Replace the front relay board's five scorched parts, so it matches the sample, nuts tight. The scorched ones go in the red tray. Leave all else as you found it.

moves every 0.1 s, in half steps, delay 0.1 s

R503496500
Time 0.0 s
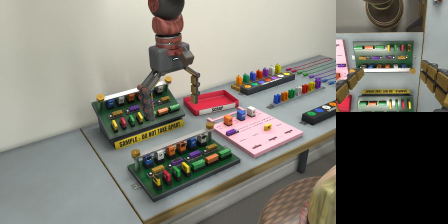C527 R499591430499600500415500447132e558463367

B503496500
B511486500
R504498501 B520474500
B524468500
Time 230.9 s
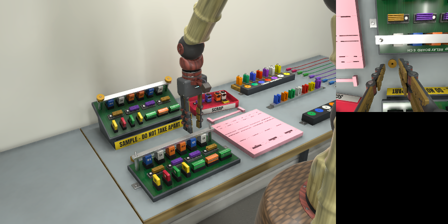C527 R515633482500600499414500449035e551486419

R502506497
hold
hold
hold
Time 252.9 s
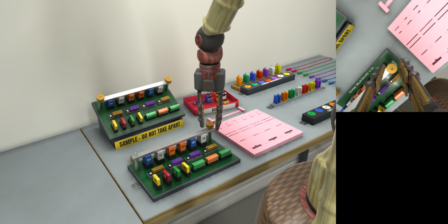C527 R529623469500600500599500486038e561476407

R501498498500462500500
R501496498
hold
hold
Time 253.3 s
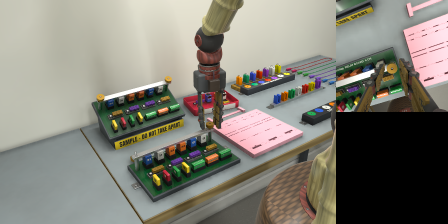C527 R528623469500600500597500523038e561476407

R504498498500500500476
hold
hold
R501496498
hold
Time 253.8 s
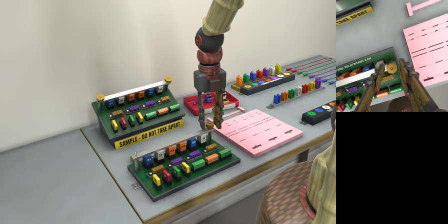C527 R529623469500600500597500523035e561476407

hold
R503496500
hold
hold
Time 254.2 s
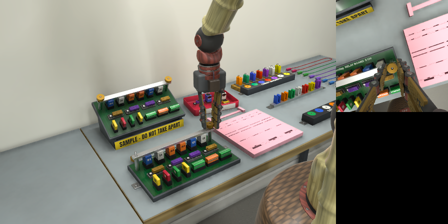C527 R528623469500600500597500523025e561476407

hold
R503496500502518501500
R503496500502560501500
R503496500500598500500
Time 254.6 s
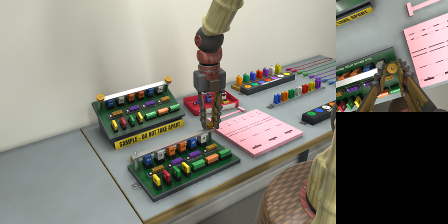C527 R528623469500600500598500520024e561476407

R503496500500616500500
R504496501501620498500
R506496499501620498500
R504496498501620498500
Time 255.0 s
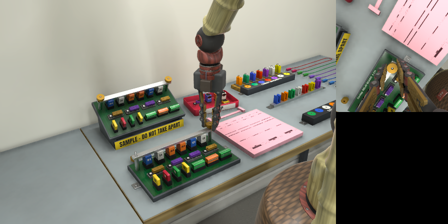C527 R528623469500600500591500458024e561476407

R504496498500620500500
R504496498500620500500
R504496498500620500500
R504496498500620497500
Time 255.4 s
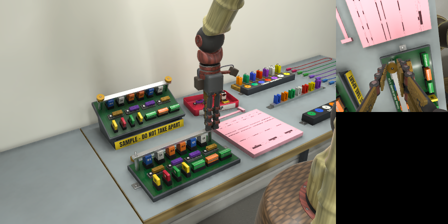C527 R528623469500600500520500402024e561476407

R504496498500620497500
R504496498500620500500
R504496498500620500500
R504496498500620500500
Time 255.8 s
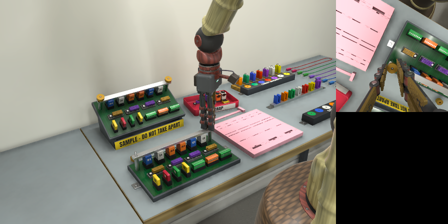C527 R528623469500600500441500419024e561476407

R502496497501620498500
R502496497501620498500
R502496497501620498500
R501496498500620500500
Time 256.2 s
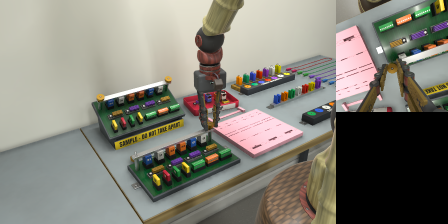C527 R529623469500600500401500489024e561476407

R501496498501620498500
R501496498501620498500
R501496498501620498500
R503496500500620500500
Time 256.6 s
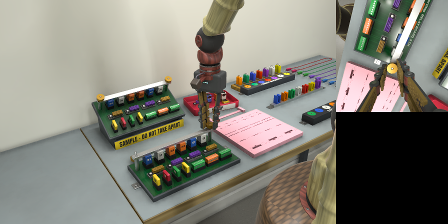C527 R529623469500600500425500566024e561476407

R503496500500622500500
R503496500500622500500
R503496500501620498500
R503496500501620498500
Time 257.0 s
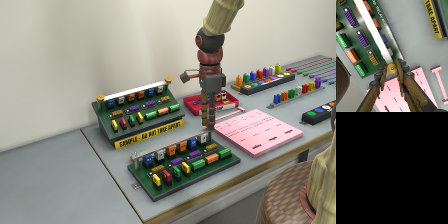C527 R529623469500600500498500600024e561476407

R503496500501620498500
R503496500501602498500
R503496500501560498500
hold
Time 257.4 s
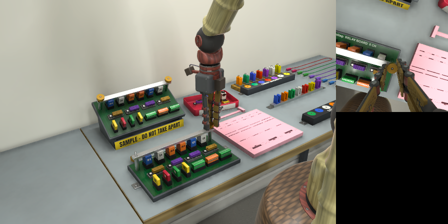C527 R528623469500600500570500571024e561476407

hold
hold
R504496501500500500514
hold
hold
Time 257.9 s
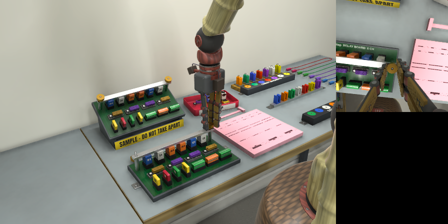C527 R528623469500600499576500564024e561476407

hold
hold
hold
R501498498500482500500
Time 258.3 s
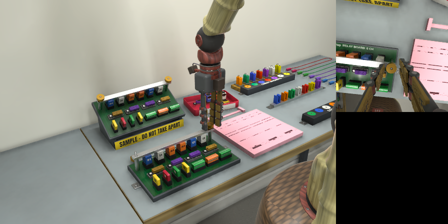C527 R529623470500600500576500564038e561476407

R501498498500440500500
R502498497500402500500
R502496497499384502500
R501496498499380502500
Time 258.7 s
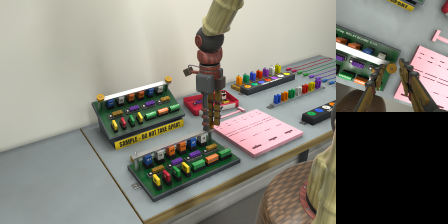C527 R529623469500600500549500587038e561476407

R503496500499380502500
R503498500499380502500
R503496500499380502500
R501496498499380502500
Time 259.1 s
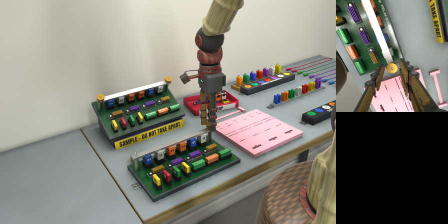C527 R529623469500600499469501595038e561476407

R501496498500380500500
R501498498500380500500
R501496498499380502500
R503496500499380502500
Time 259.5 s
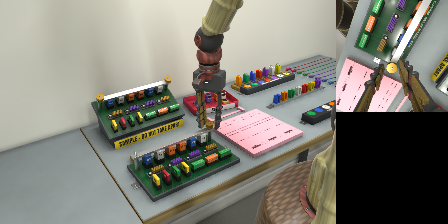C527 R529623469501600500409501541038e560476407

R503496500499382502500
R503498500500382500500
R501498498500380500500
R501498498499380502500
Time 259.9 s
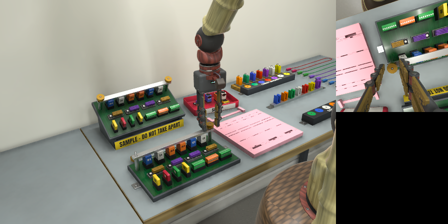C527 R529623469500600500408500461038e561476407

R503496500499380502500
R503496500499380502500
R503496500500380500500
R502496497500380500500
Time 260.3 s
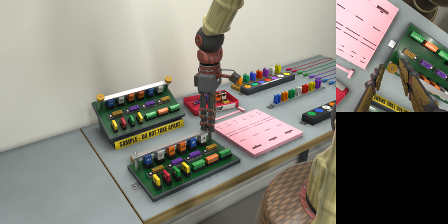C527 R529623469500600500467500406038e561476407

R501496498500380500500
R501498498499380502500
R503498500499380502500
R503498500499380502500
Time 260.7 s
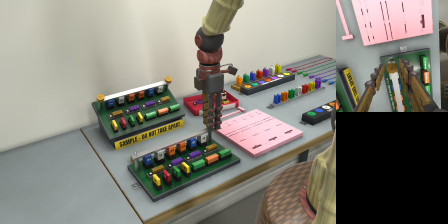C527 R528623469500600500547500412038e561476407

R501496498499380502500
R501496498499380502500
R501496498502380501500
R503496500502398501500
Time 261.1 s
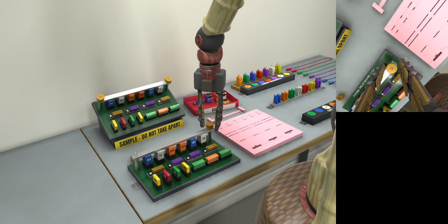C527 R529623469500600499597500476038e561476407

R502496497500440500500
hold
R501498498
hold
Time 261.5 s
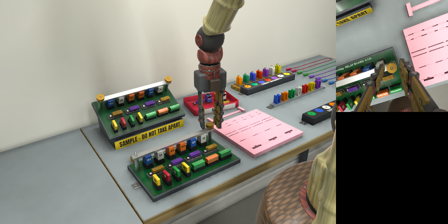C527 R529623469500600500597500523038e561476407

R503498500500500500476
hold
hold
hold
hold
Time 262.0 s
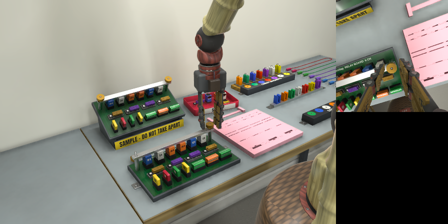C527 R529623469500600500597500523038e561476407

hold
hold
hold
hold
